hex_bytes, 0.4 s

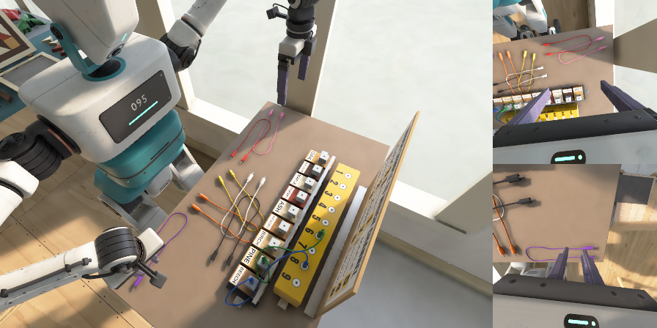R -295 700 191, -17 97 15, -67 0 -74, 33. L 119 495 653, 0 100 0, 54 0 84, 128. Base. Camera 788, -3 80 60, 100 4 0

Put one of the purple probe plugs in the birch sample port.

6EA8EF8D365369F27BBEF800800800800800800000800800800
